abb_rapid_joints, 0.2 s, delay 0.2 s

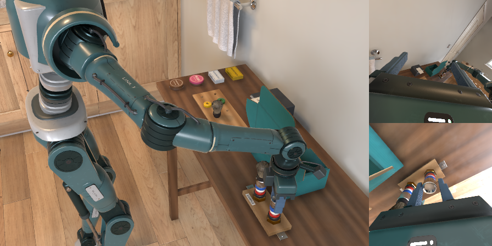R joints 56 70 -69 60 -93 75 10, 434 -588 87, 0 2 -100, -38 -92 -2, 39. L joints -1 75 33 136 -70 37 8, 388 209 520, 65 -76 -7, -73 -64 23, 110. Torso joints 481. Base. Camera -71 -1198 962, 29 72 -63, 93 -38 -1
T_ROB_R: MoveAbsJ [56.3,70.4,-69.1,60.3,-92.8,75.4,10.4], vmax, fine, tool0;
T_ROB_R: g_MoveTo 38.9;
T_ROB_L: MoveAbsJ [-0.6,75.1,33.4,136.3,-70.0,37.3,8.4], vmax, fine, tool0;
T_ROB_L: g_MoveTo 110.0;
Set_torso [480.7];
Set_base [0.0,0.0,0.0];

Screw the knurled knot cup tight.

T_ROB_R: MoveAbsJ [56.2,70.3,-68.6,60.6,-93.3,75.7,-38.5], vmax, fine, tool0;
Set_base [-0.1,0.1,0.0];
